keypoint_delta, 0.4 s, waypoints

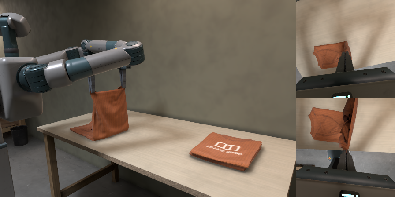R -337 187 1252, 0 100 0, 71 0 -70, 3. L -172 188 1419, 0 100 0, 71 0 -70, 2. Base. Camera 503, -1 19 98, 100 3 0

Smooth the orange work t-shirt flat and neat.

R500499500504501494497500500 L500499500496499503503499497 B500500500
